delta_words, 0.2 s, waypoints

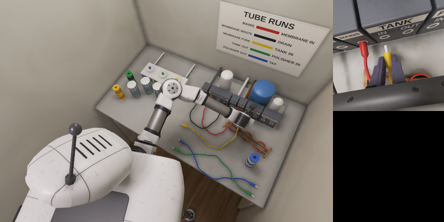R 276 1116 510, 26 88 41, 84 0 -55, 13. Base. Camera 1993, -13 87 47, 99 15 0

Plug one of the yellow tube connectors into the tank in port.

R right 6 up 2 away 6 close 12 B500500500
